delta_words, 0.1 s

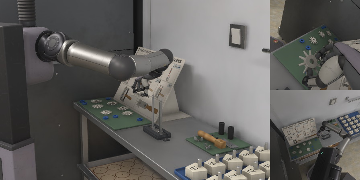R 15 462 1629, -18 97 -18, -61 3 79, 18, tips 14 18 91, 14 59 91, 5 37 55, -9 35 49. Base. Camera 593, 0 26 97, 100 0 0

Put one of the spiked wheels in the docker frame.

R right 55 up 35 near 25 ccw 14 tipright 1 close 15t500503499i501496499m500500500r500500500 B500500500
